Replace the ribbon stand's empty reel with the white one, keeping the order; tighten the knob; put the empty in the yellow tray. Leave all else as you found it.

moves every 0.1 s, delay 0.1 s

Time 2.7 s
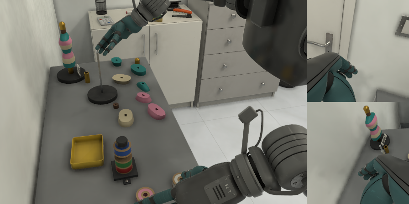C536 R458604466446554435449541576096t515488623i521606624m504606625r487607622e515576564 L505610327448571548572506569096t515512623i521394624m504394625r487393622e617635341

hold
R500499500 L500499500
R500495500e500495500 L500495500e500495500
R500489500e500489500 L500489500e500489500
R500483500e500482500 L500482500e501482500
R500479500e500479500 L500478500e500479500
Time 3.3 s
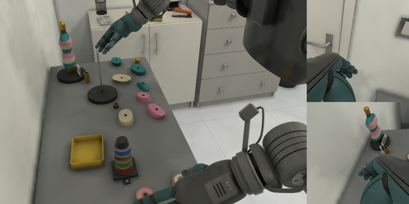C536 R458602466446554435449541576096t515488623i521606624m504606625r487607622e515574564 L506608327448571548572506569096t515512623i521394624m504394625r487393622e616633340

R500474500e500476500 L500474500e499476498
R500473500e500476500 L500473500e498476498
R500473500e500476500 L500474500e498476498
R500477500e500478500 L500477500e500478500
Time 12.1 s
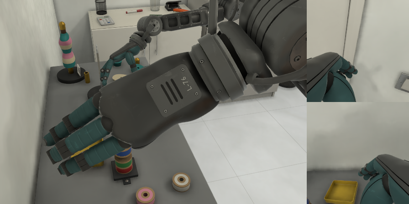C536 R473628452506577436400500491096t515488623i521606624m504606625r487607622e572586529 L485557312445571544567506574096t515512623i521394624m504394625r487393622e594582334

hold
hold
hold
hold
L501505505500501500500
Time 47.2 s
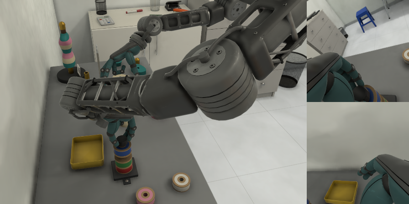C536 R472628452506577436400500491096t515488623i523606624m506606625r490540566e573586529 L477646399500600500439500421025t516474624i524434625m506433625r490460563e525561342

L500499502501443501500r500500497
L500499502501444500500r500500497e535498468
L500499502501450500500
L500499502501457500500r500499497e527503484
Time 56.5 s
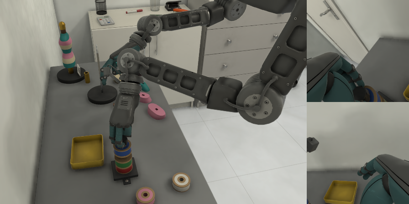C536 R472628452506577436400500491096t515488623i523606624m506606625r490540566e573586529 L477646400500600500518500598024t515473624i525435625m506433625r490456555e563597382

L500498500
hold
L500500500500500500500
hold
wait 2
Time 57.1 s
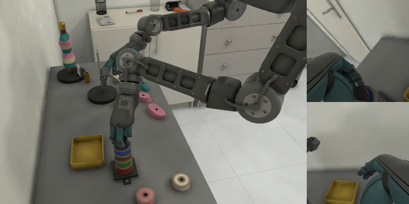C536 R472628452506577436400500491096t515488623i523606624m506606625r490540566e573586529 L477646400500600500516500599024t515473624i524435625m506433625r490456555e562596383

L500498500500501500500t502482495i498510497m500508497
L500497500500503500500t500496499i499502499m500502499
L500498500500504500500t500502500i500498500m500499500
L500498500500508500500t500503500i500497500m500497500
L500498500500525500500t500506500i500493500m500494500r500501501
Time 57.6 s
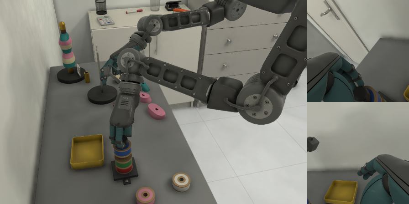C536 R472628452506577436400500491096t515488623i523606624m506606625r490540566e573586529 L477645400500600500520500598028t515475624i524433626m506431625r490456555e562597382

L500500500500545500500t500510500i500489500m500488500r500502505
L501501499499556500500t500508500i500492500m500492500r500501506e520496438
L501500499499559500500t500504500i499496500m500497500r500501506
L500500500500559500500r500501505
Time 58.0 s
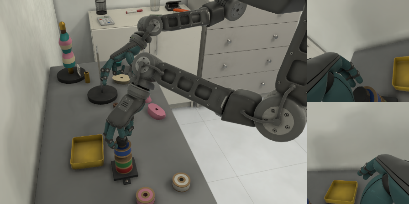C536 R472628452506577436400500491096t515488623i523606624m506606625r490540566e573586529 L477645400500600499572501570047t515484624i524423626m506421625r490458560e569596367

L501500501500559499500t500499500r500501504e503475435
L501500501500559500500r500501503
L501500500500558500500
L501500499501556500500
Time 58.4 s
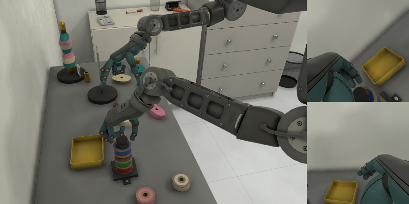C536 R472628452506577436400500491096t515488623i523606624m506606625r490540566e573586529 L477645400500600499600500496046t515484624i523423626m506422625r490459565e570588342

L501500500501553499500r500500501
L499500499501548499500
L499500499501544500500
L499500499500541500500
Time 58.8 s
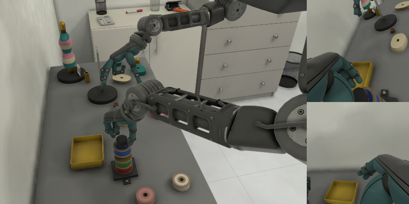C536 R472628452506577436400500491096t515488623i523606624m506606625r490540566e573586529 L478645400500600499573499432046t515483624i523423626m506422625r490460566e560573327

L499500499500540500500e464474496
L498500499500541499500
L498500498500543499500
L499500500500548499500
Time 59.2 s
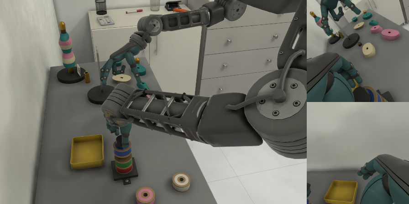C536 R472628452506577436400500491096t515488623i523606624m506606625r490540566e573586529 L477646399500600499526499403046t515483624i523423626m506422625r490460566e547563324

L499500501500554500500
L498499501500558500500
L499500500500559500500
L499500499499559500500e460491542
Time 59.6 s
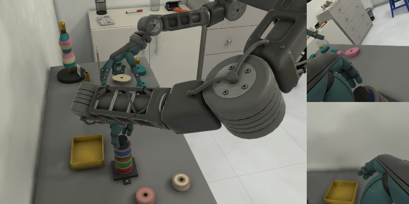C536 R472628452506577436400500491096t515488623i523606624m506606625r490540566e573586529 L477645400499600500454500411046t515483624i523423626m506422625r490460566e534563334

L500501499499559500500
L499500499498559500500
L500501499498559500500
L499500500498559500500e476485534
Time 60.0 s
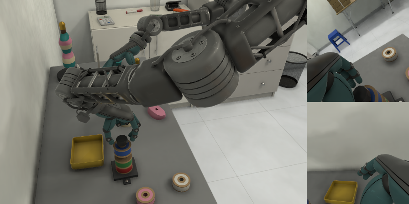C536 R472628452506577436400500491096t515488623i523606624m506606625r490540566e573586529 L477646399500600501404500472046t515483624i523423626m506422625r490460566e520560350

L498500499498555500500
L498500499499536500500
L500501499499515500500
hold
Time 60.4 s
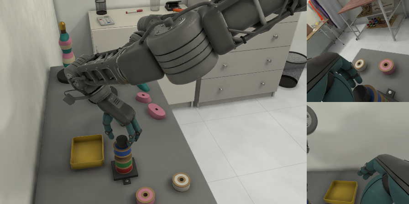C536 R472628452506577436400500491096t515488623i523606624m506606625r490540566e573586529 L476645399500600501406500533046t515483624i523423626m506422625r490460566e513556360

L500500500
L500500501500500500500
Lt500495500i500505500m501505500
L500500500500499500500
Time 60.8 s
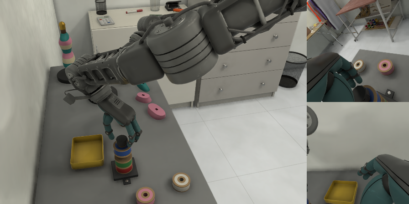C536 R472628452506577436400500491096t515488623i523606624m506606625r490540566e573586529 L477646399500600500406500534046t515483624i523423626m506423625r490460566e512556361

L500500500500497500500i500506500m500505500
L500500500500497500500t500496500i500506500m500505500
L500500500500497500500t500496500i500506500m500505500
L500500500500496500500t499496500i500506500m500505500
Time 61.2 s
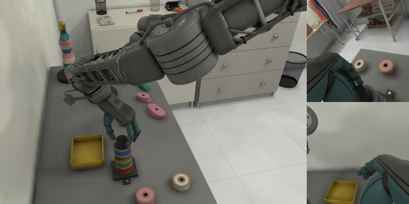C536 R472628452506577436400500491096t515488623i523606624m506606625r490540566e573586529 L477646399500600500405500531033t516478624i523431626m506429625r490460566e513556361

L500500500500484500500t499496500i500501500m500505500e502499495
L500500500501464500500t499500500i500502500m500501500
L500500500501449500500t501489497i499506498m500505498r500500499
L500501500501443500500t502479494i498513496m499511495r500500497
